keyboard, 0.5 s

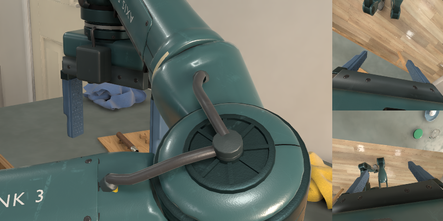R -54 207 494, 0 100 0, 85 0 -52, 110. L -369 181 728, 0 100 0, -85 0 52, 110. Base. Camera 1226, 1 33 94, 100 -3 0

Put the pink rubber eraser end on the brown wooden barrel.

B 108 62 -9.3
